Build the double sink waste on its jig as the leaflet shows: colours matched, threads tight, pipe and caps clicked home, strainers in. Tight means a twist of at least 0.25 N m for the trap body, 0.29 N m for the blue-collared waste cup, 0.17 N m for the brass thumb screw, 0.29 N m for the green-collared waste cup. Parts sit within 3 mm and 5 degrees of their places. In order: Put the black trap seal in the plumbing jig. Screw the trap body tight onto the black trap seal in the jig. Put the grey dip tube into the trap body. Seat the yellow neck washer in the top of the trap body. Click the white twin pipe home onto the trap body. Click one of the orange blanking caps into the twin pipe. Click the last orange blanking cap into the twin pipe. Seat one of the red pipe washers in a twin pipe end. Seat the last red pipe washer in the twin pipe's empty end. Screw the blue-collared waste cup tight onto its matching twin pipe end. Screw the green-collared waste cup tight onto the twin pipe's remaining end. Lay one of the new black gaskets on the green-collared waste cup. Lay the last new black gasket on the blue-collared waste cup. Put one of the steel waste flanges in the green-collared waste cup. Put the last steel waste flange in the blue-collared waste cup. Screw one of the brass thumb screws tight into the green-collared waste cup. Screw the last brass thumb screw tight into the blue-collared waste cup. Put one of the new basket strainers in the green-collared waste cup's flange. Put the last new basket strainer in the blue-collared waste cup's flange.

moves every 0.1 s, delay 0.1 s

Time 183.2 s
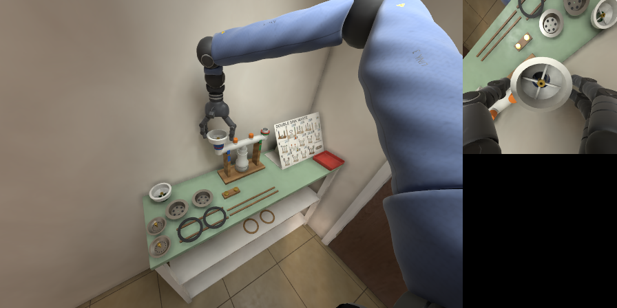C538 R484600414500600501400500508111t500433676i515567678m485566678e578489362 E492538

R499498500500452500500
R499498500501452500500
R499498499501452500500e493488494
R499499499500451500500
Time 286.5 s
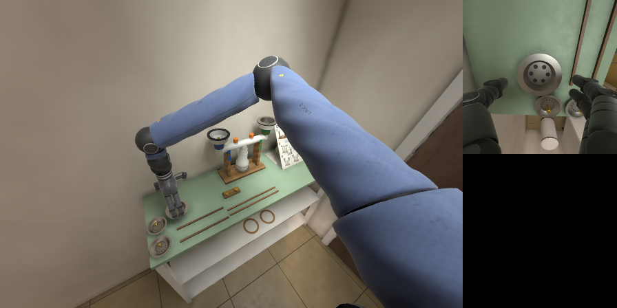C538 R433661358500600498548499412121t500427676i515571678m485571678e529529374 E492538

R499521499501501500500
R499517498
R499512499
R500505499
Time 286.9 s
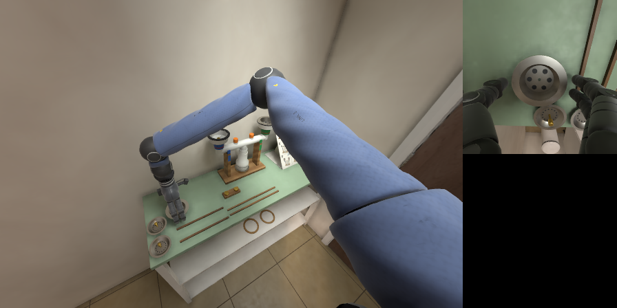C538 R433670357500600499547499412121t500427676i515571678m485571678e528534375 E492538

R500501499
hold
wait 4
Rt500506500i500496499m500496499
hold
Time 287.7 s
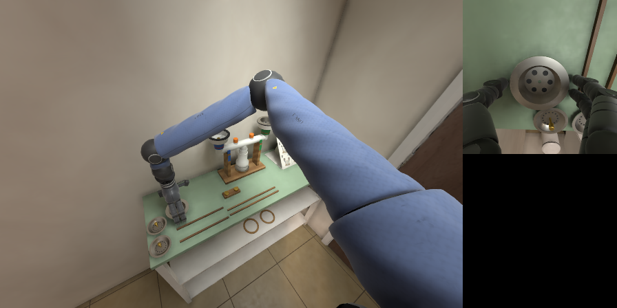C538 R433671358500600499547499412121t500427676i515571678m485571678e528535375 E492538

Ri500496500m500496500
Ri500494500m500494500
Ri500494500m500494500
Rt500502500m500495500
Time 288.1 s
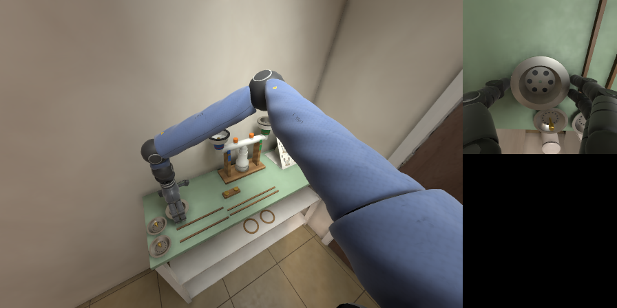C538 R433671358500600499547499412110t500432676i515565678m485565678e528535375 E492538

Rt500499500i500499500m500499500
Rt500503501i500498501m500498501
Rt500506501i500495501m500495501
Rt500509501i500494501m500494501
Ri500494500m500494500
Rt500509500i500493500m500493500
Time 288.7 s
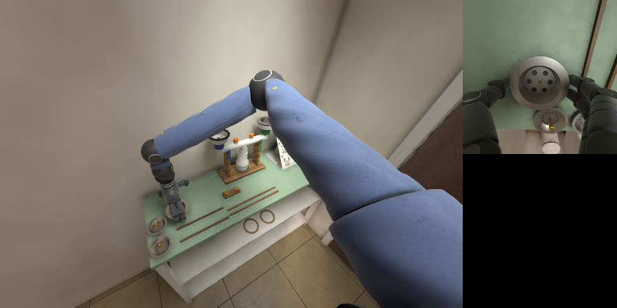C538 R433671358500600499547499412106t500433677i515562678m485562678e528535375 E492538

hold
Ri500493500m500493500
hold
R499494499
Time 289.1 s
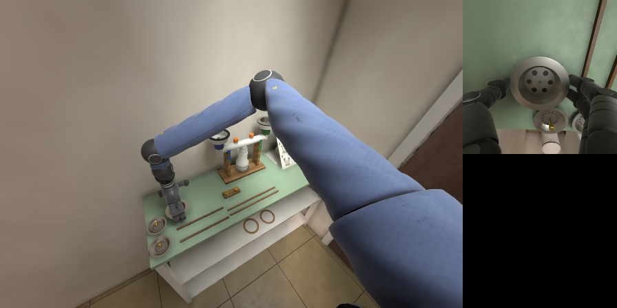C538 R433671358500600499547499412105t500433677i515561678m485562678e528535375 E492538

R499487499
R501478500500498500500e503484498
R505469502500496500500e507476497
R511459507500491500500
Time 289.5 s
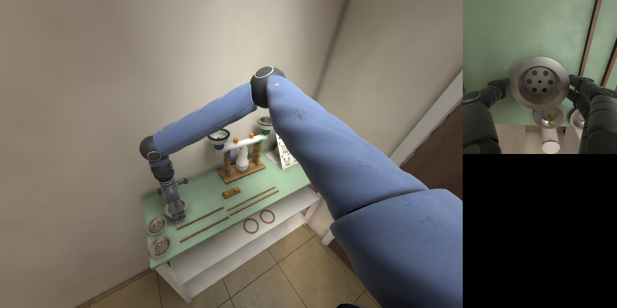C538 R434664358500600499549499413105t500434676i515561678m485561678e530528374 E492538

R518448511500486500500t500510500i500493500m500492500
R523441515500482500500t500506500i500494500m500494500
R526440516500478499500t500505500i500495500m500495500e532454490
R525442516499477499500t500505500i500494500m500494500e530454487
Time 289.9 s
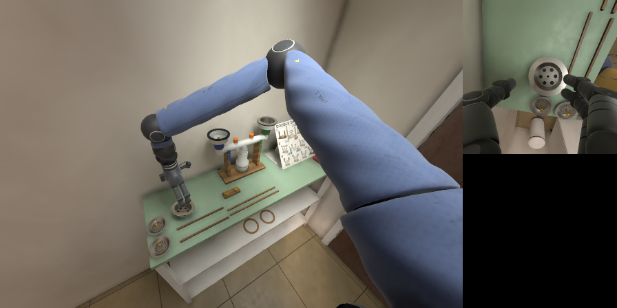C538 R442642364500600500567500426085t500445677i515552678m485553678e543509371 E492538

R515463510499485499500t500499500
R504487503t500504500i500495500m500495500
Rt500505500i500495500m500495500
R499499499500500500500t500505500i500495500m500495500
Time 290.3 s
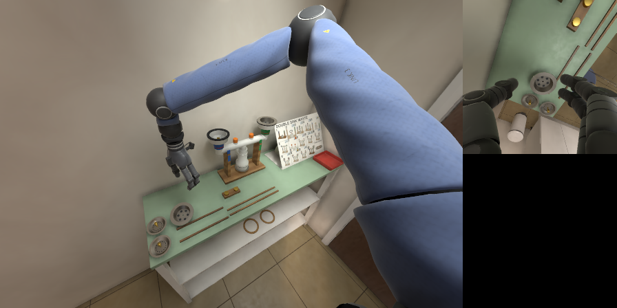C538 R448629368500600499579499439077t500448677i515547678m485547678e547501369 E492538

R500498499t500505500i500495500m500495500
Rt500505500i500495500m500495500
Rt500505500i500495500m500495500
Rt500505500i500495500m500495500
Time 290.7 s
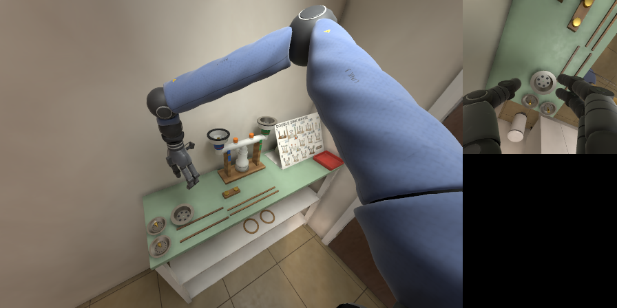C538 R448629368500600499579500439065t500454677i515541678m485542678e548501369 E492538

Rt500505500i500495500m500495500
Rt500505500i500495500m500495500
Rt500505500i500495500m500495500
Rt500505500i500495500m500495500
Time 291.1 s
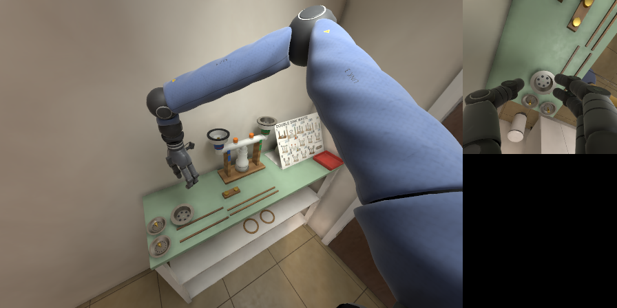C538 R448629368500600499579500439053t500460677i515536678m485536678e548501369 E492538

Rt500505500i500495500m500495500
Rt500506500i500495500m500495500
Rt500506500i500495500m500495500
Rt500506500i500495500m500495500
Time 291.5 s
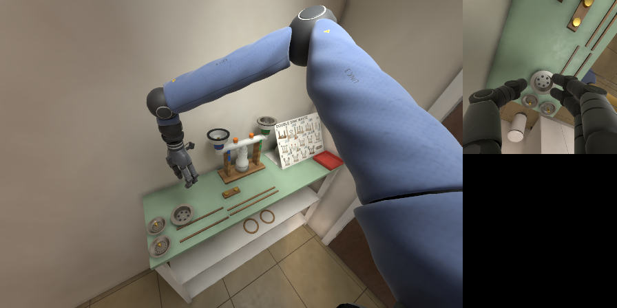C538 R448629368500600499579500439041t500466677i515530678m485530678e548501369 E492538

Rt500506500i500495500m500495500
Rt500506500i500495500m500495500
Rt500506500i500495500m500495500
Rt500506500i500495500m500495500
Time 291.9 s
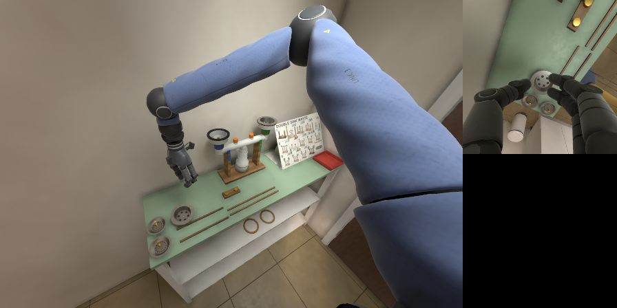C538 R448629368500600499579500439028t500474677i515524678m485524678e548501369 E492538

Rt500506500i500495500m500495500
Rt500506500i500495500m500495500
Rt500506500i500495500m500495500
Rt500506500i500495500m500495500
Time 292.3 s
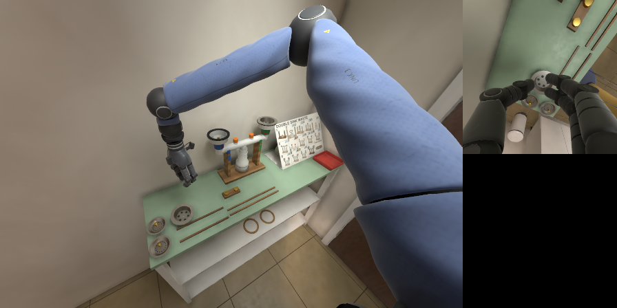C538 R448629368500600499579500439015t500481677i515518678m485519678e548501369 E492538

Rt500506500i500495500m500495500
Rt500505500i500495500m500495500
Rt500505500i500495500m500494500
R498499497t500495500i500504500m500503500
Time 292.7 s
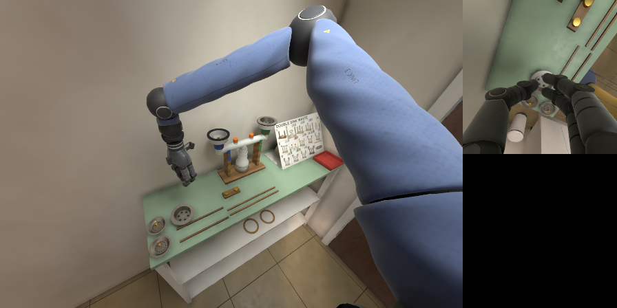C538 R448629368500600499579500439002t500488677i515513678m485513678e548501369 E492538

R496497492t500485500i500513500m500513500
R492496485t500477500i500522500m500522500
R489498479500503500500t500474500i500526500m500527500
R488503476500505499500t500473500i500528500m500528500
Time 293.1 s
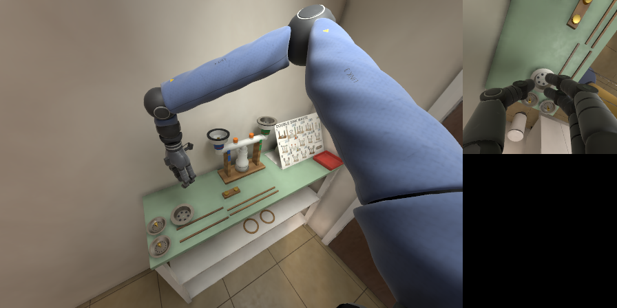C538 R446628364500600499579500439033t500471677i515527678m485526678e546501368 E492538

R488507478500506499500t500473500i500528500m500528500
R489509481500507500500t500472499i500528499m500528499
R491512483499509500500t500476499i500524499m500524499
R493516484499509500500
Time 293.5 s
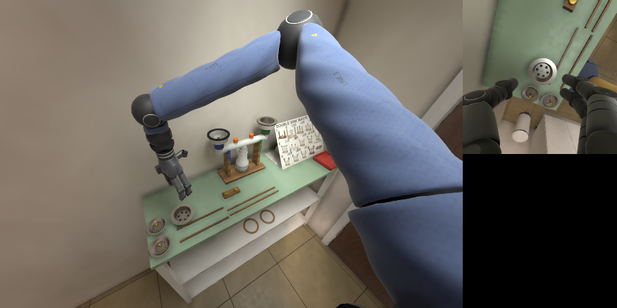C538 R441632355500600499572499431100t500438677i515560678m485560679e540505369 E492538

R493520487499510500500t500493500
R494522490500510499500e488517504
R497524493500510499500i500501500m500501500e490518504
R498525495500510500500e495522506
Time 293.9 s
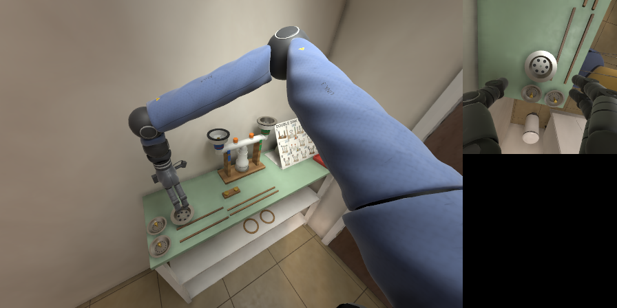C538 R439641350501600498561498421121t500427677i515571678m485571678e535512371 E492538

R500528498500510500500e497525507
R502530501500510500500e499526507
R502526502500507500500e499522505
R502520503500503500500
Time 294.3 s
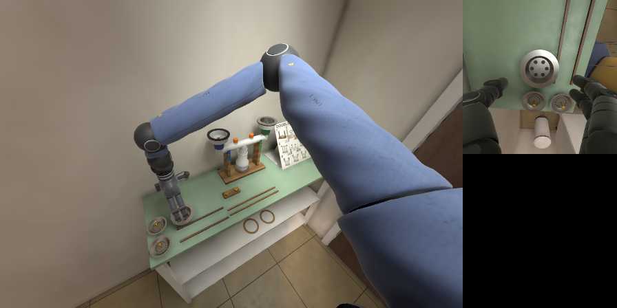C538 R440654350501600497549497413122t500427677i515571678m485572678e534522374 E492538

R501511501
hold
hold
hold
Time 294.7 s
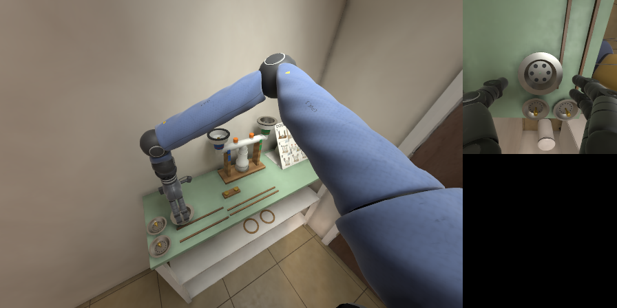C538 R440658351501600497548497412122t500427677i515571678m485572678e534524374 E492538

hold
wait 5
R498500498
hold
R499499499
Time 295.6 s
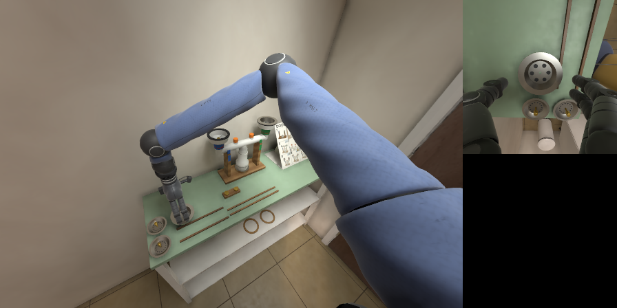C538 R440658351501600497548497412122t500427677i515571678m485572678e534524374 E492538

hold
R500500499
R501508498
R502516498
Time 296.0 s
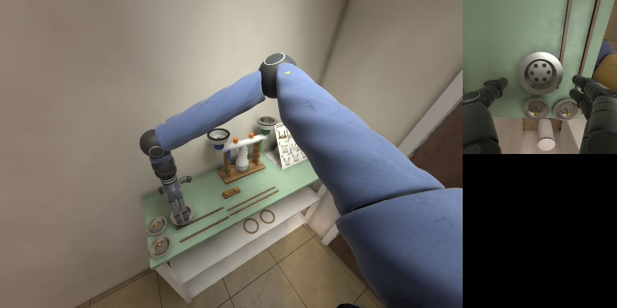C538 R440658351501600497548497412122t500427677i515571678m485572678e534525374 E492538

R501520498
R501521498500501500500
R500518499
R500513499
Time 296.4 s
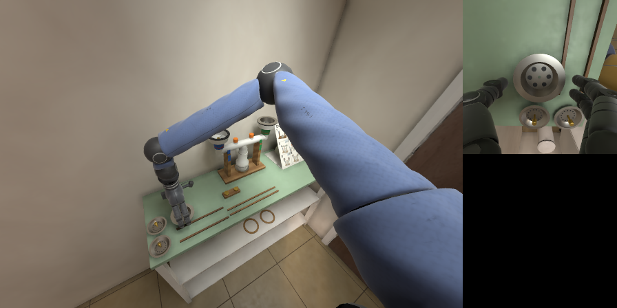C538 R441667351501600497547497412122t500427677i515571678m485572678e533532375 E492538

R500506499
hold
R499499499
hold
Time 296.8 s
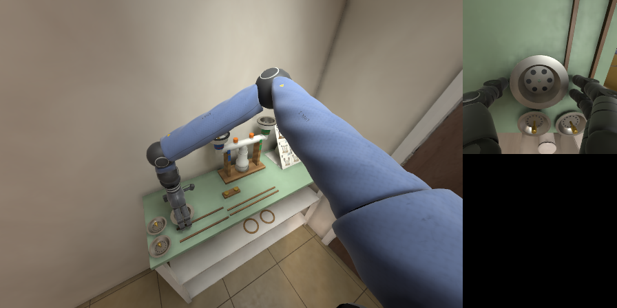C538 R441670350501600497547497412122t500427677i515571678m485572678e533533376 E492538

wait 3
Rt500506500i500494500m500494500
hold
Ri500494500m500494500
Ri500494500m500494500
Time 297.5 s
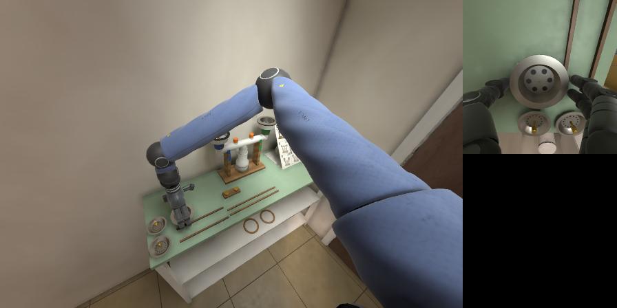C538 R441670350501600497547497412112t500432677i515566678m485566678e533533376 E492538

Ri500494500m500494500
Rt500502500i500494500m500494500
Rt500501500i500499500m500499500
Rt500504501i500497501m500498501
Rt500508501i500495501m500495501
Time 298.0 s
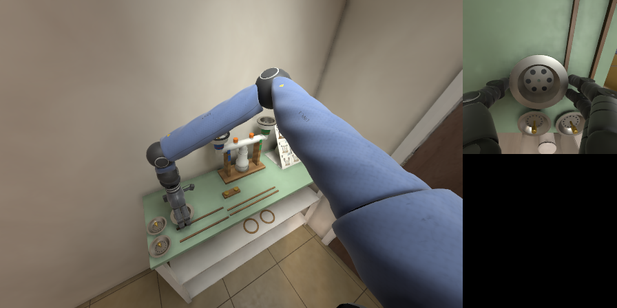C538 R441670351501600497547497412107t500432677i515562678m485562678e533533376 E492538

hold
Rt500510500i500492500m500492500
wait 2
R499500499t500507500i500494500m500494500
R499500499500499500500t500506500i500495500m500495500
R499500499t500505500i500496500
Rt500505501m500496500
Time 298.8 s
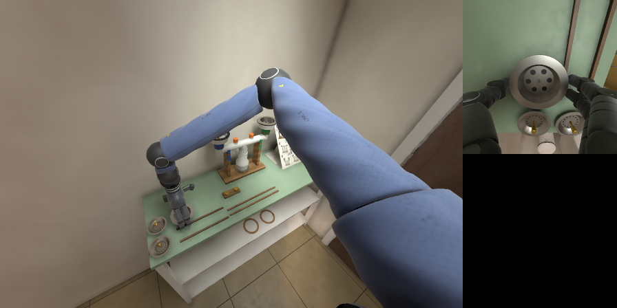C538 R441670351501600497548497412107t500432677i515562678m485562678e533534376 E492538

Rt500504501
Ri500497500m500497500
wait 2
Rt500507501i500495501m500495501
R500500498t500509501i500493501m500493501
Ri500492500m500492500
R500498499t500509500i500493500
R499492499m500493500
R500484499501500499500e500487498
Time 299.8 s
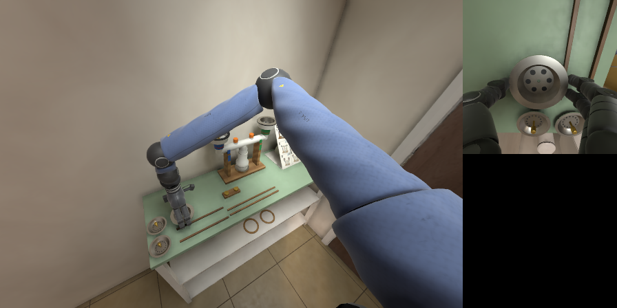C538 R441670350501600497548497412106t500432677i515561678m485561678e533533376 E492538

R502473502501498499500e504477497
R506463505500494500500
R512452512500489500500
R517444517500484500500
